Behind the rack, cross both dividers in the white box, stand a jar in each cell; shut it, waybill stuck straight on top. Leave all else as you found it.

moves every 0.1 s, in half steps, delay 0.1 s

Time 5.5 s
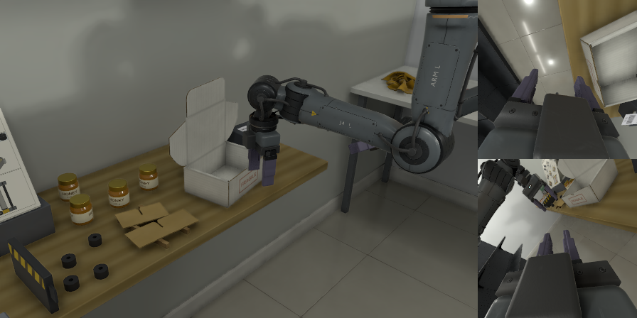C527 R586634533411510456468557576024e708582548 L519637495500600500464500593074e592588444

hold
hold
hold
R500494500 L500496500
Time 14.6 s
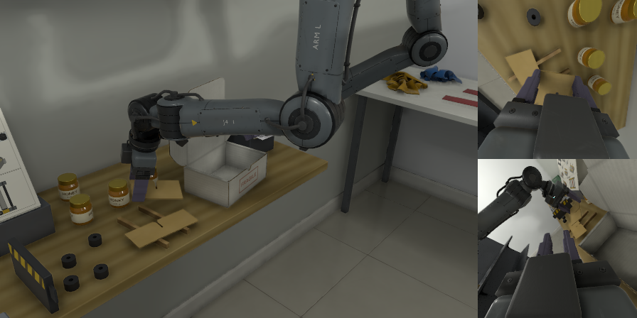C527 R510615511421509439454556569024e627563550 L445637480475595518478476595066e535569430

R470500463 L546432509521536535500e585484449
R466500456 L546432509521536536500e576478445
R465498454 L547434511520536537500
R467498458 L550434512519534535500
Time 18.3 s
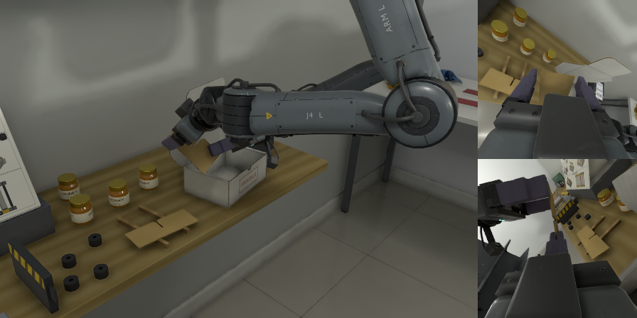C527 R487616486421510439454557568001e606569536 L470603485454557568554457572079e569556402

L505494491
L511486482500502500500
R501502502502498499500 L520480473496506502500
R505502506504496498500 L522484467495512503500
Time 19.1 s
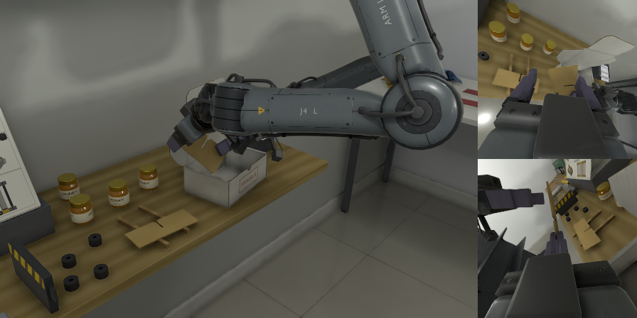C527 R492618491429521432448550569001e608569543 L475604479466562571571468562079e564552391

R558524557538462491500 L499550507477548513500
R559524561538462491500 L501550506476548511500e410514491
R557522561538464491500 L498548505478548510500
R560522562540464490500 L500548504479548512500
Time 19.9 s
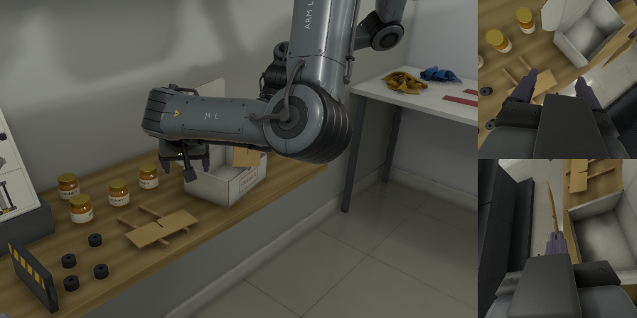C527 R517627518473568432419522554001e606560576 L474626482502582557600496502079e526556388

R511504510507492497500 L498548501479546512500
L494548501479546512500
L494548501477548513500
L496546500476548511500
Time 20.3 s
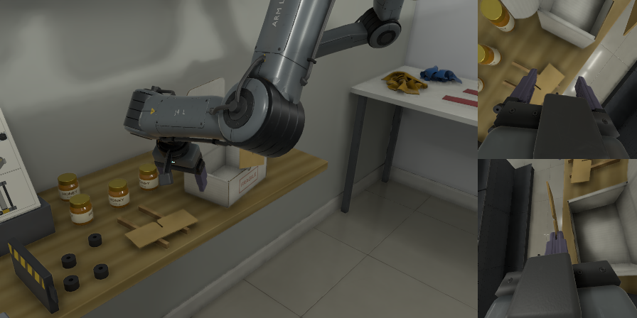C527 R519628520477572434417521552001e604558579 L473637482512591540594503466079e511557395

L495546503476546511500
L495544503479544512500
L496536500483536510500
L495528498486528509500
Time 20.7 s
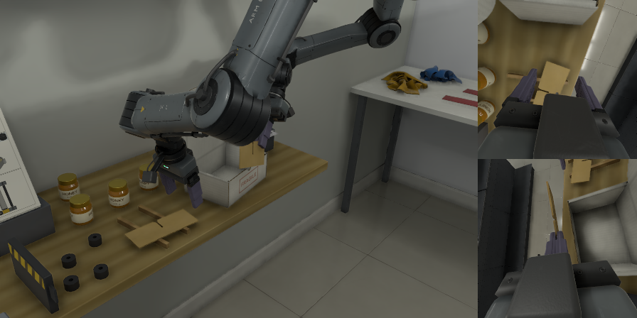C527 R519628520477572434417521552001e604558579 L472647482514597520576502435079e500558405

L496520500491520504500
L498512501495512503500
L500504500496506502500
hold
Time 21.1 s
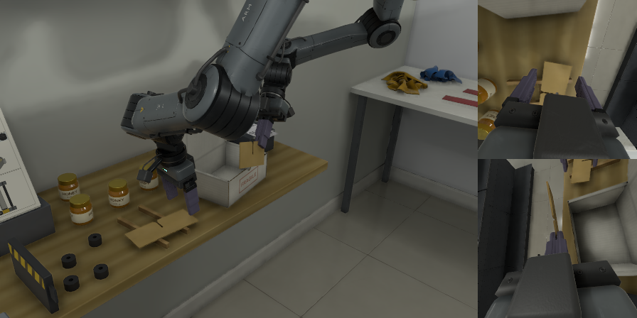C527 R519628520477571434417521552001e604558579 L471650482513598511566500425079e496558411

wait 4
L500500500500500500496
hold
hold
hold
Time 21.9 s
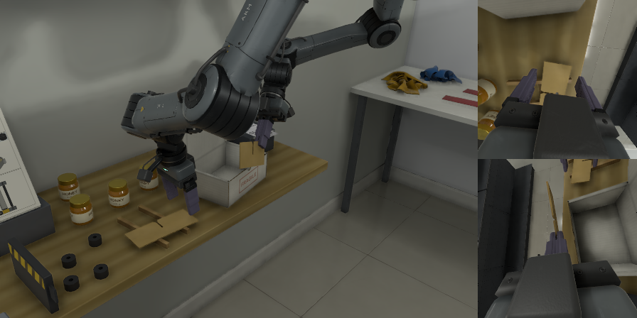C527 R519628520477571434417521552001e604558579 L472650482513598511566499425074e496558411

L500502500
L500506500
L501510502
L504518503501500502500
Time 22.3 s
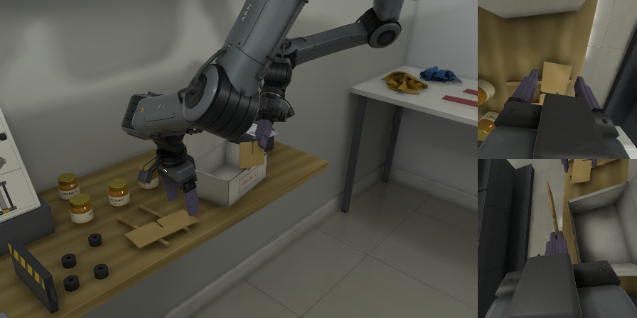C527 R519628520477571434417521552001e604558579 L471651482513599511566499425075e496558411

L506528504
L506532504
L502528504
L501524502
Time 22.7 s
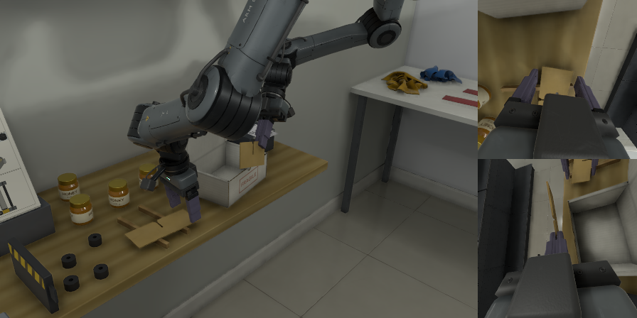C527 R519628520477571434417521552001e604558579 L472657483513599511566500425075e497559413

L503520501
L503514501
L503508501
L503504501
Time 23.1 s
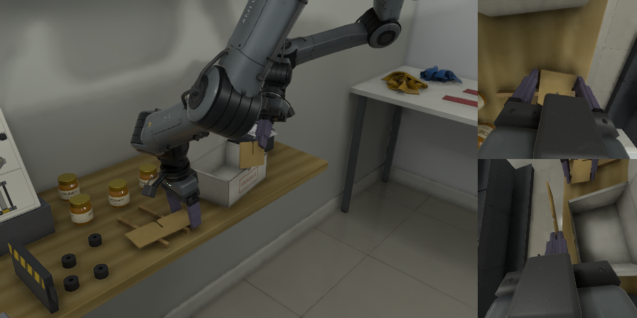C527 R519628520477571434417521552001e604558579 L473661483513599511566500425075e497559415

hold
hold
L499500498500500500489
hold
hold
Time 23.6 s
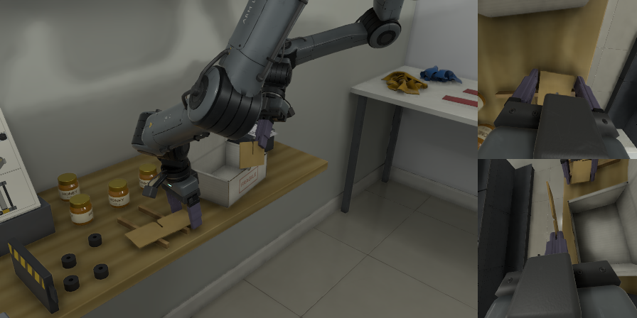C527 R519628520477571434417521552001e604558579 L473661483513599511566500425075e497560415

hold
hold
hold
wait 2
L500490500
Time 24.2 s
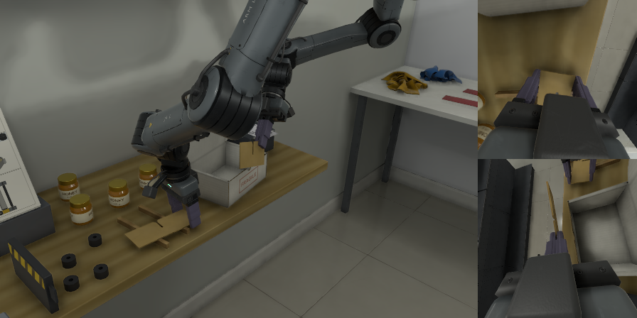C527 R519628520477571434417521552001e604558579 L473661483513599511566500425065e497560415

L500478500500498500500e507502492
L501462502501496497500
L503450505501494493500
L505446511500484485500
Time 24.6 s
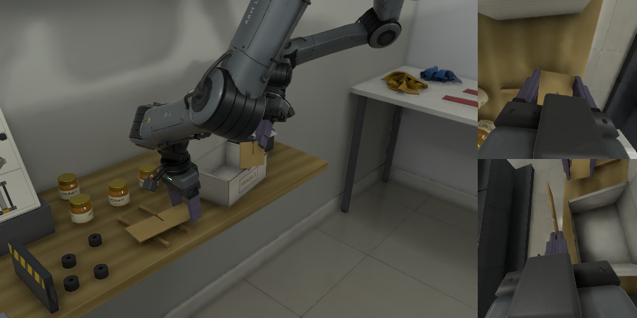C527 R519628520477571434417521551001e604558579 L473655483514598512568500427066e498560413

L512448516497474475500
L516452521497466466500e469492532
L515454524496462464500e452480525
L513454523496460462500e449474519
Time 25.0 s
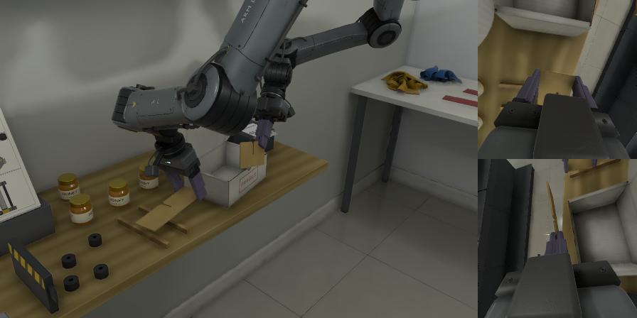C527 R519628520477571434417521552001e604558579 L476644487530594516580484443065e495559417

L515454524495460460500e453472513
L515454524496460462500e459474506
L514454525496460462500e466476498
L514454525496460462500e473480495
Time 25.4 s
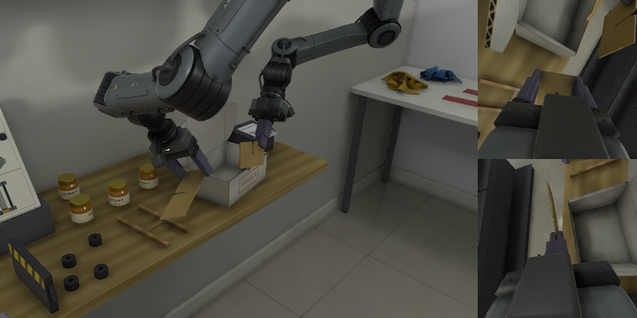C527 R519628520477571434417521552001e604558579 L479634493549583525586458470065e485553419

L513452527496460464500e480482490
L513452527496458464500e483482482
L510454526496458464500e485482474
L510454526496460464500e491482467
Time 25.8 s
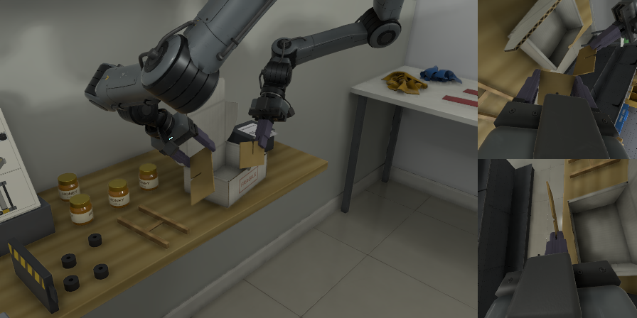C527 R519628520477571434417521552001e604558579 L482623498560569541576435498065e480549417

L510452526496458464500e494484463
L508452527497458466500e502486457
L508452527497458466500e517498457
R499500498 L508452527497458466500
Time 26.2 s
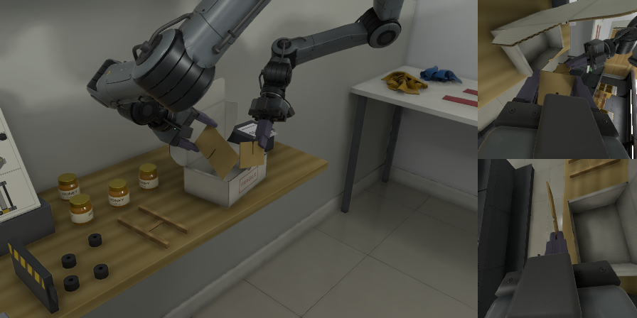C527 R519628520477571434417521551001e604558579 L484612505560554559553418521065e479545409

R498498496 L506454528497458466500
R488486488 L504454527497456466500
R478472477 L504456527497458466500
R466456465 L504462522500464471500
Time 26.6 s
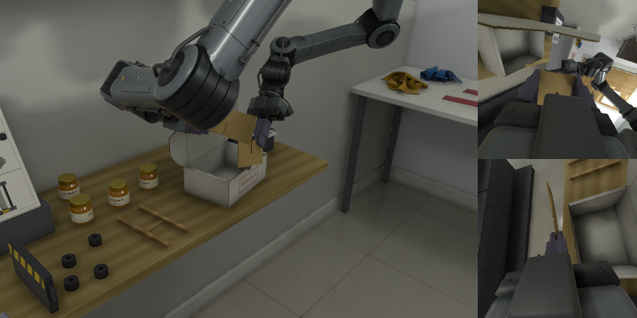C527 R517626518477571434417521552001e603559578 L485602511550541576520409535065e488549400

R459444460 L501468517501470478500
R455440455 L500482509500482487500
R458446458 L502494504499494494500
R468460469498500501500 L499498503501498497500
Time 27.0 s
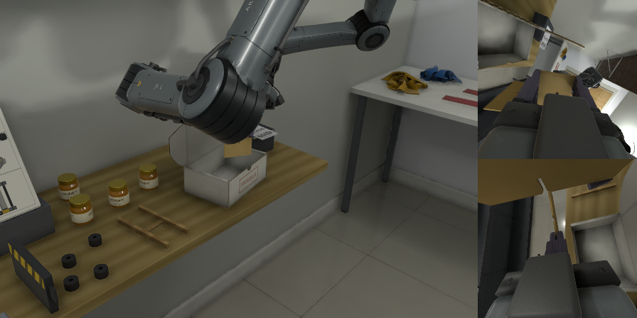C527 R508614509477571434417521552001e596560576 L486596514541534585500407537065e497552395

R480474481
R493488490
hold
hold
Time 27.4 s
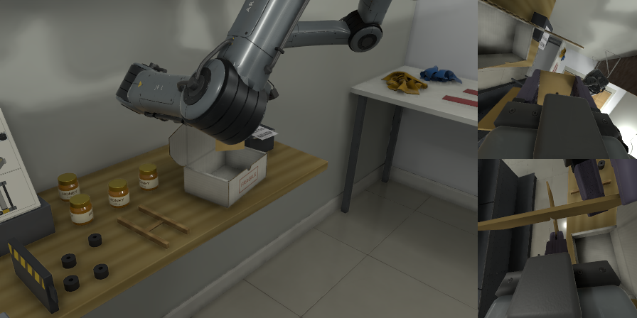C527 R504609505477571433417521551001e590560574 L486596514541533585500407537065e497552395

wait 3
L502502499
L501504497498500501500
L499510494
L499514494
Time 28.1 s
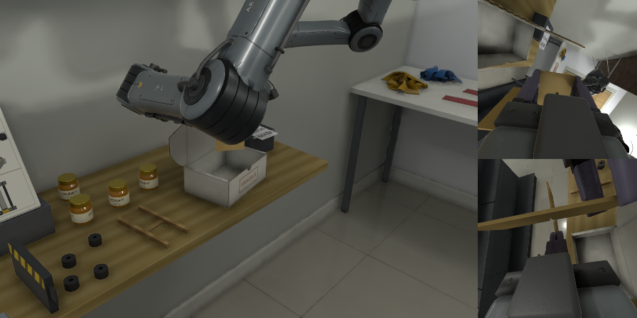C527 R504609505477571433417521551001e590560574 L486597514541534585500407537065e497552395

L499514494
L500514496
L499518494
L500520491
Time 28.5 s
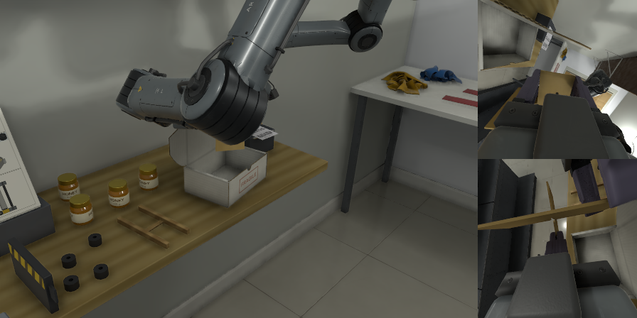C527 R504609505477571433417521551001e590560574 L486600512541534585500407537065e498552395

L500522491
L499526489
L501528488
L501528488
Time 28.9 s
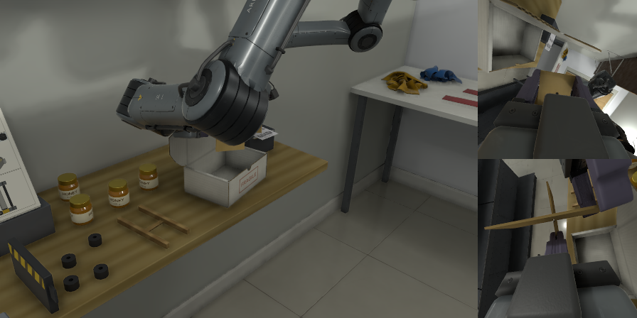C527 R505609505477571433417521551001e590560574 L486605510541534585500407537065e498552395

L499526489
L499528489
L499528489
L502524490
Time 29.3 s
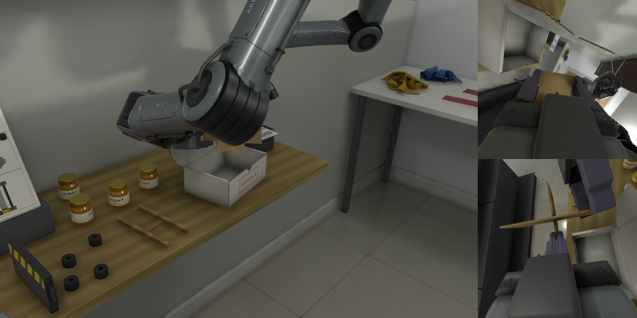C527 R505609505477571433417521551001e590560574 L486611508541534585499407537065e498553396

L501518493
L500512496
hold
hold
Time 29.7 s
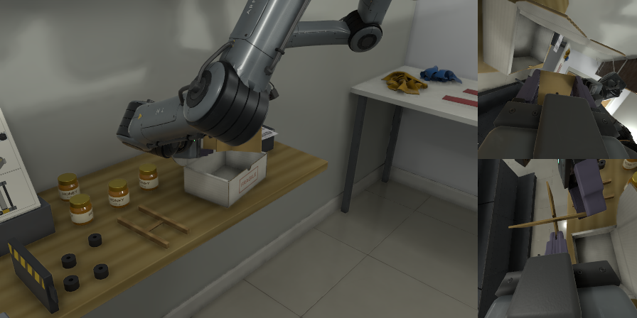C527 R505609505477571433417521551001e590560574 L486615506541534585499407537065e498553397

hold
hold
hold
L500500500501500502513
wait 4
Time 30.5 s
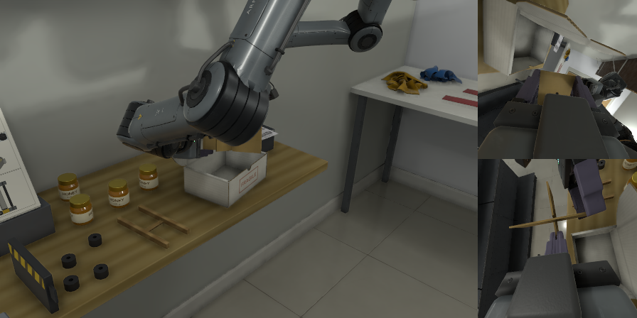C527 R504609505477571433417521551001e590560574 L486615506541534585500407537072e498553396

hold
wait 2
L495496489
L488490475
L476482454498500501500
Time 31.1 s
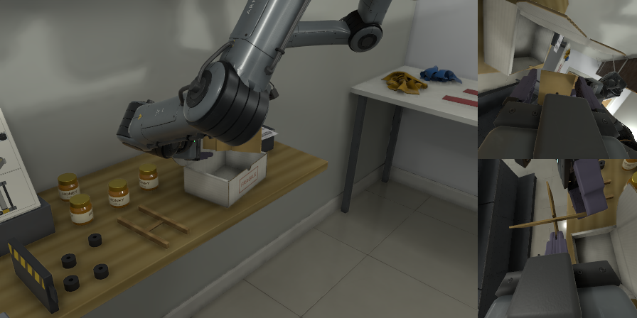C527 R504609505477571433417521551001e590560574 L485615505541534585500407537078e498553396

R500500500500502500500 L466480441496500502494
R499502503502508499500 L457492450492500511500
R501506506505518497500 L451506470485500520500
R501510513508532494500 L441526492477498531500
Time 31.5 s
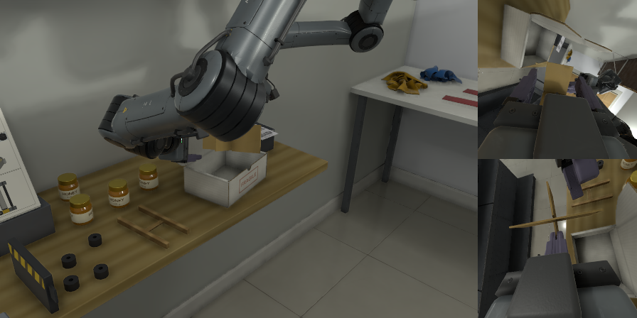C527 R504609505475571434418521554001e591561574 L478612494539539583504409541078e496547389

R501514517507544492500 L435542508472496540500
R502516519508550489500 L433548513469496543500
R503518521510552489500e557512467 L432548514468496544500
R501516522511554490500 L429544513467496547500
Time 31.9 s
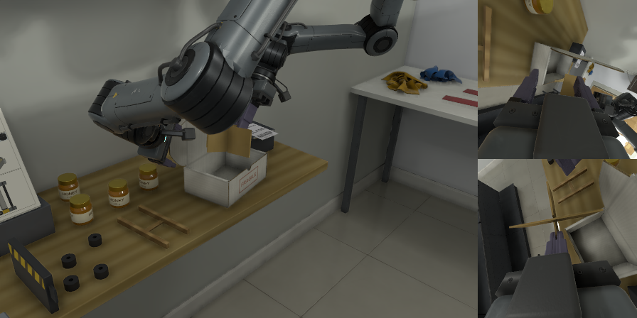C527 R505612509462577449440522577001e602562571 L465620495524563574526423558072e491546391

R506516522511554490500 L429544513467496547500
R506516522511552490500 L429544513468494544500
R504516522511554490500 L429542513468494544500
R506516522511554490500 L431540513466496545500
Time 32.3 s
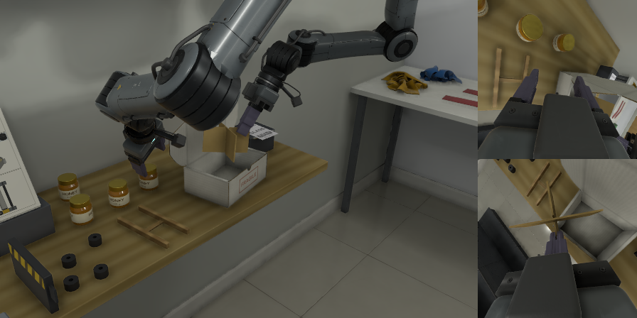C527 R505616513452584473478518596001e612564563 L448629498496583555546453575072e488548398

R508518523511552490500 L431540513468496544500
R508516523513552490500 L439534511472496540500e488510545
R508516523513552490500 L451526509478498533500
R507518523511550490500 L467516504485498520500
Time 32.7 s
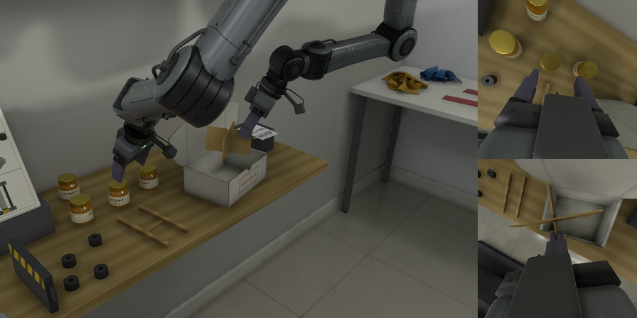C527 R507620518454589500519510598001e609564565 L434638500467588533553488584072e486551409

R505518524510546493500 L486508502492498511500
R496522524506534495500 L495504498
R487526524503520496500
R488524517
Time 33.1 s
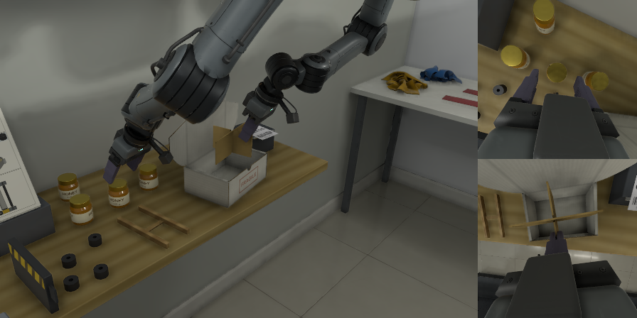C527 R508624523462590520550501587001e593563570 L429640501458587526553500585072e485552413

R490514511 L501500502
R494506505
hold
hold
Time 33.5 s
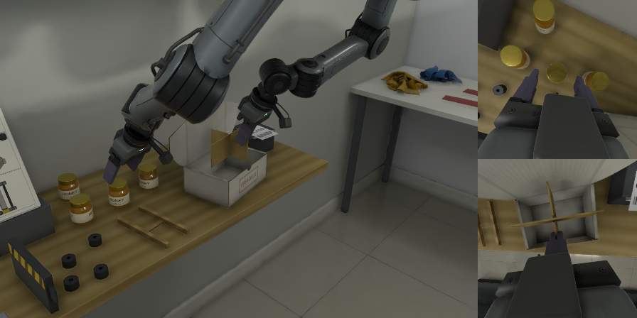C527 R506628526464591522553501585001e594564567 L429640501458587526553500585072e485552413

hold
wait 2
R500504500503500501500 L496506502501500502500
R498510501 L492512506
R495518503 L489522510
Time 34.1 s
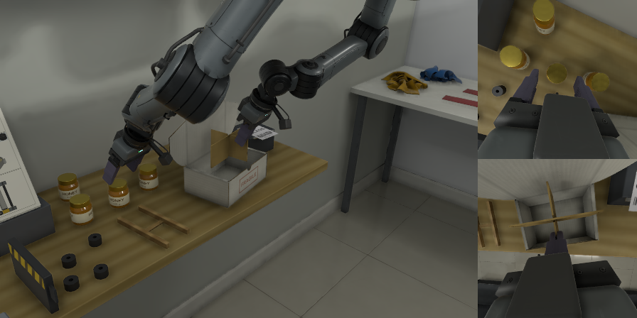C527 R506628526464590523553500585001e593564567 L428641501457586527553500585072e485552413

R495528503501502502500 L486530509
R497540504 L492534506500502500500
R498546501501500502500 L495532503
R500550500e503504483 L498526501
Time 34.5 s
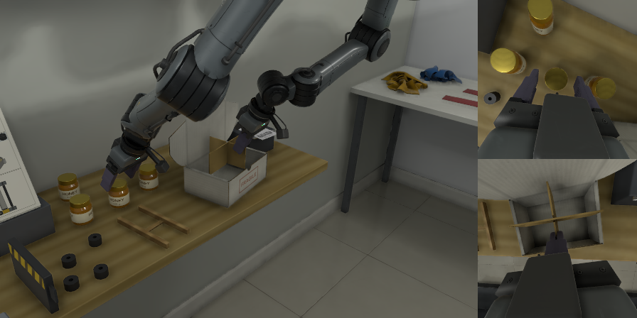C527 R504636527463590524554500584001e594565564 L426648503457586527554500584072e485553419

R498550501 L498520501
R496546502 L498510501
R500540500 L502504499
R500530500 L501502497
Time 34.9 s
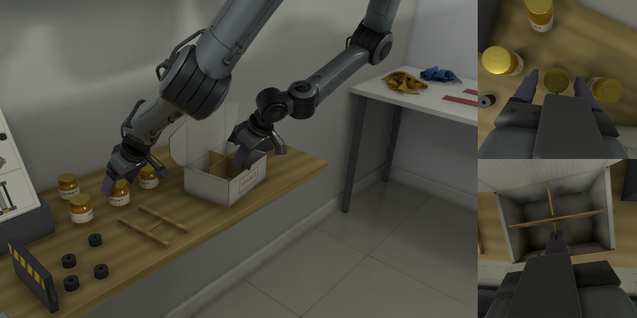C527 R504646527463590524553500585001e594566560 L426651503457586527554500584072e485554422

R500520500
R500512500
R500508500
hold
